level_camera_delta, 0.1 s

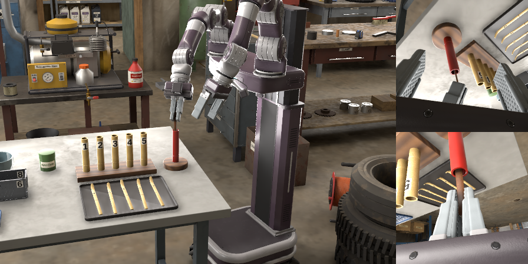R -68 580 1655, -10 82 -57, 99 0 -17, 9. L 33 551 1609, -42 91 -3, -53 -28 -80, 94. Camera 1584, 1 36 93, 100 -2 0

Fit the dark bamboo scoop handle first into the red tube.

R499506500500500500491 L500500500500500500501
